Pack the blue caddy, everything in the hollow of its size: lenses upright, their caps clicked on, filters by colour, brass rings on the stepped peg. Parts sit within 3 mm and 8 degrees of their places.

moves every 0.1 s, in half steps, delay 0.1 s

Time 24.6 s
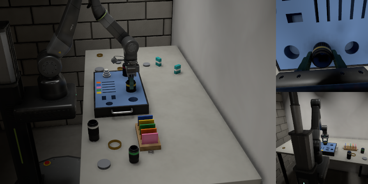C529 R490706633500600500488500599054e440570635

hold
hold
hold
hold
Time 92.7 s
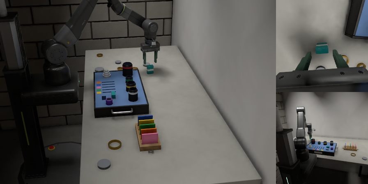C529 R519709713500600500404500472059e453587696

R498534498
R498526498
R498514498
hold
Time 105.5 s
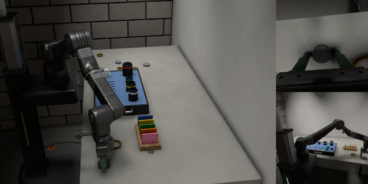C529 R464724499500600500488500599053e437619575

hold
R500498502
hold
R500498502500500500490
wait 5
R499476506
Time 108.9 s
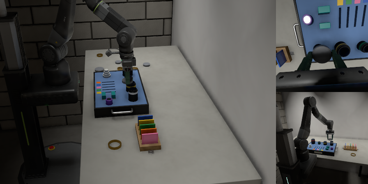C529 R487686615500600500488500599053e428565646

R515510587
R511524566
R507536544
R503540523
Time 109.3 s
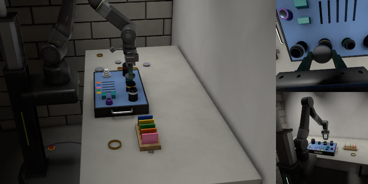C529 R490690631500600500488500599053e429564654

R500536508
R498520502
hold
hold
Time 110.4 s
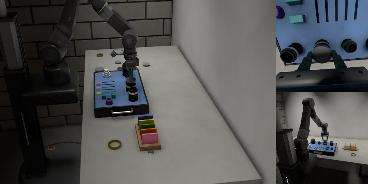C529 R490696633500600500488500599053e434567654

R498506502
R498512502
R498516502
R498516500
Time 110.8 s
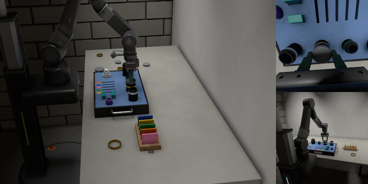C529 R490699633500600500488500599053e436568654

hold
hold
R498500502
hold
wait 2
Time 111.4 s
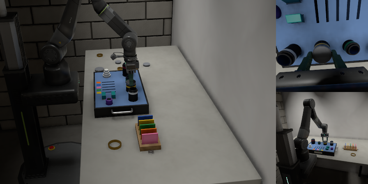C529 R490700633500600500488500599053e437568654

R498500500500500500510
R498500500500500500509
hold
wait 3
R500492502
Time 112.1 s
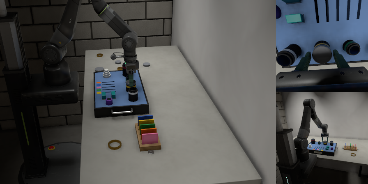C529 R490700633500600500488500599062e437568654

R500480502
R498476500
R498484500
hold
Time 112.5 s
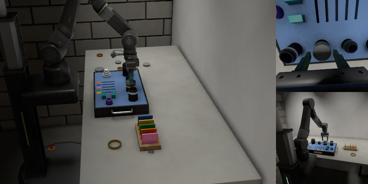C529 R490696633500600500488500599062e435567654

R498498502
R498498502500500500471
hold
hold
hold
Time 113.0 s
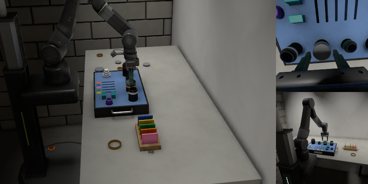C529 R490696633500600500488500599057e434567654

hold
hold
R498500500
R498508500
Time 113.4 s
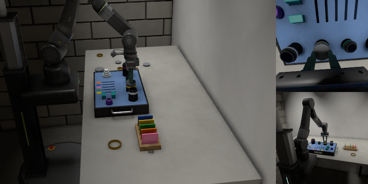C529 R490696633500600500488500599033e434567654

R498514500
hold
hold
R498512502
R498518502
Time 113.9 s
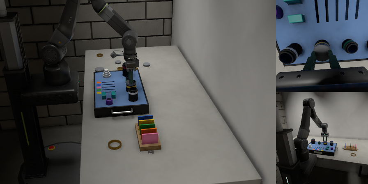C529 R490698633500600500488500599033e436567654

R498526502
R498530500
R498532500
hold
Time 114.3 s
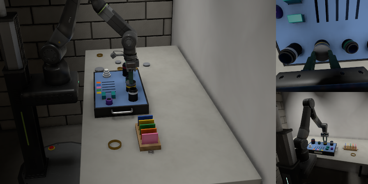C529 R490698633501600500488500599033e436568654

hold
R498510502
R495486505500500502540
R485456522500500500540
R473430543500500498540
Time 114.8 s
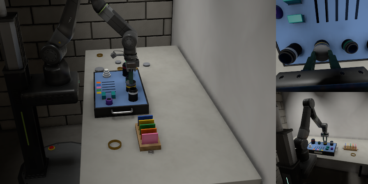C529 R490696634499600500488500599033e432566655

R460442567500500500540
R450466584500500500532
R447488591
R446500593
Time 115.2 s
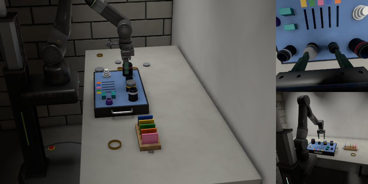C529 R483686646500600500488500599073e420561660

R446508593
R446512593
R447516591
R447520591
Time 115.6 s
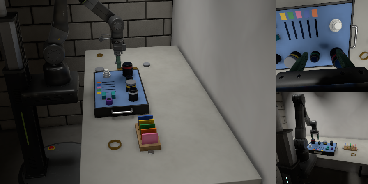C529 R470688669500600499488501599079e409558668

R447520591
R449520592
R449520592
R447522591
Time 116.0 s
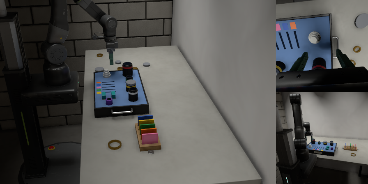C529 R460691686500600499488501599079e407558672

R447524591
R449526592
R451530590
R452538588
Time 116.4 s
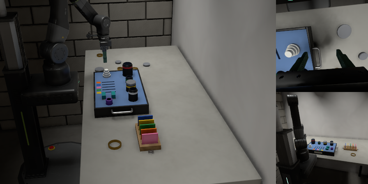C529 R447697708500600499488501599079e405560685

R455550581
R459558571
R474556548
R487548524
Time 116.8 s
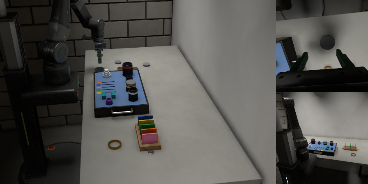C529 R438708725500600499488501599079e407566702

R496528507
hold
hold
hold
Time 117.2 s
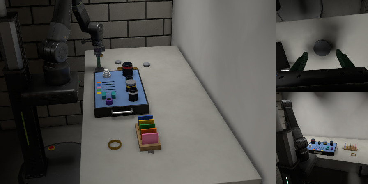C529 R437713726500600500488500599079e409569706

R500500500
hold
hold
R500500498
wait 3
R500514498
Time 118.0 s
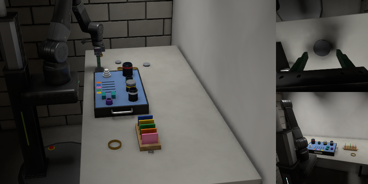C529 R437713727500600500488500599079e409569706

R500528498
R498536498
R498536500
R498532500
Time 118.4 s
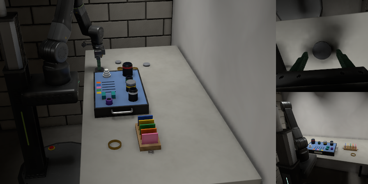C529 R437720727500600500488500599079e412574713

R500524498
R501512496
R500504498
hold
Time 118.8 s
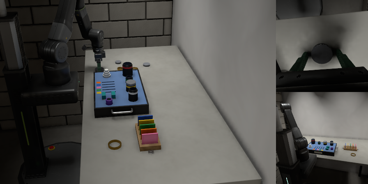C529 R437724727500600500488500599079e414576716

R498498498500500500472
R498498498
hold
hold
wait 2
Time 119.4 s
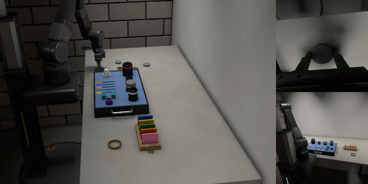C529 R437724727500600500488500599059e414576716

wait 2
R500500498500500500490
R500496498
R503476496
R508454491
R524432474
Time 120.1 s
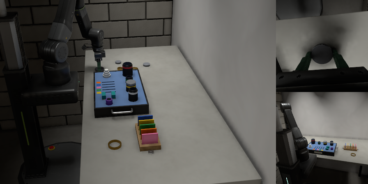C529 R437720727500600500488500599059e412572711

R541420457
R554420446
R561428439
R568436436
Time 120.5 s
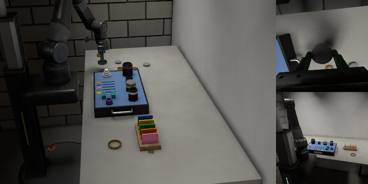C529 R447704717500600500488500599059e410563691

R571442433
R571444431
R574448429
R576452430
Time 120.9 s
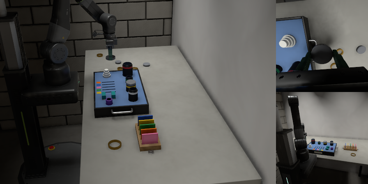C529 R462691703500600501488499599059e410560678

R576456430
R573466431
R568480434
R553504448
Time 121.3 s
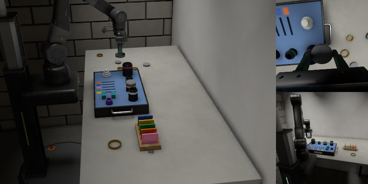C529 R478683688500600501488499599059e414560673

R538522465
R520534482
R507536493
R498524498
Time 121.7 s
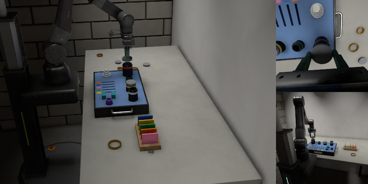C529 R485688681500600500488500599059e422563674

R498508500
hold
hold
hold
R498498500
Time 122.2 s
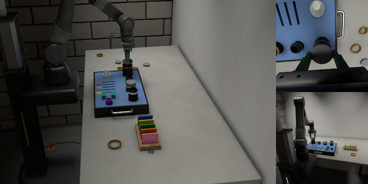C529 R485690681500600500488500599059e423563674

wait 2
R498504500
R496512499
R498516500
R498516500
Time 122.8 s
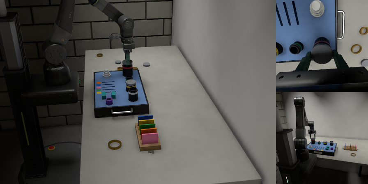C529 R485692681500600500488500599059e424564675

R498510500
hold
hold
R498500500500500500510
R498500500500500500509
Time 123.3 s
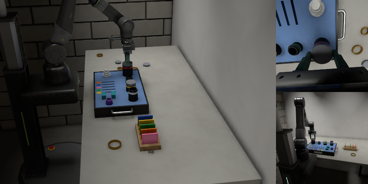C529 R485693681500600500488500599059e425564675

hold
hold
R498492498
R498480498
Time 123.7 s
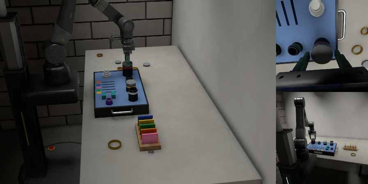C529 R485694681500600500488500599068e425564675

R498476500
R498484500
hold
R500498500
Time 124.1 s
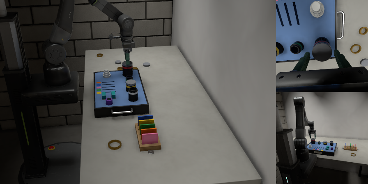C529 R485690681500600500488500599068e423563674

R500498500500500500471
hold
hold
hold
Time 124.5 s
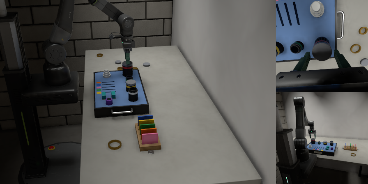C529 R485690681500600500488500599045e423563674

R498500500
R498508500
R498514500
R498510500
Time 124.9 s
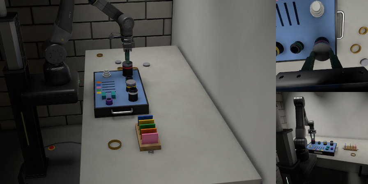C529 R485690681500600500488500599039e423563674

hold
hold
R498510498
R498518498
R498524500
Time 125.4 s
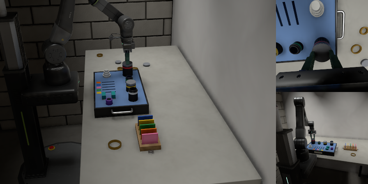C529 R485691681500600500488500599039e424563675

R498530500
R498530500
hold
hold
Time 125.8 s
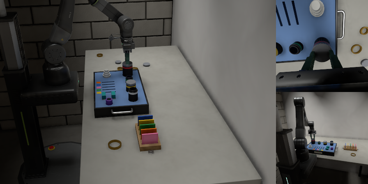C529 R485692681501600500488500599039e424563675

R498510500
R501490504500500500528
R511466525500500500500
R522450551
R534468574
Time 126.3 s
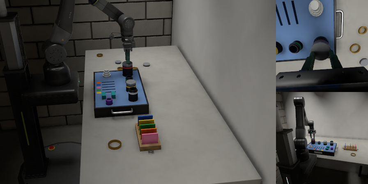C529 R487687685500600500488500599039e422563675

R539494588
R542514592
R543522590
R541526588
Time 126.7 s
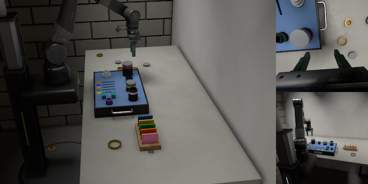C529 R495687704500600499488501599067e430568686

R541528588
R540534586
R540536586
R538540583
